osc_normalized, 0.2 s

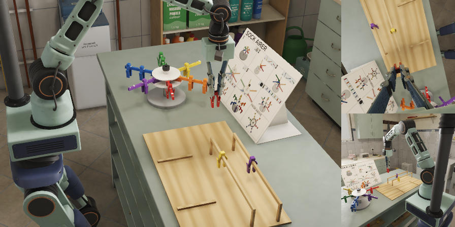R 567 -79 1101, 1 0 -100, -100 7 -1, 14. Base. Camera 7 -1444 1980, 24 80 -55, 96 -28 0

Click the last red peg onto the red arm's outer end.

[-0.148, 0.324, 0.003, 0.002, -0.002, -0.037, 1.00, 0.000, 0.000, 0.000]
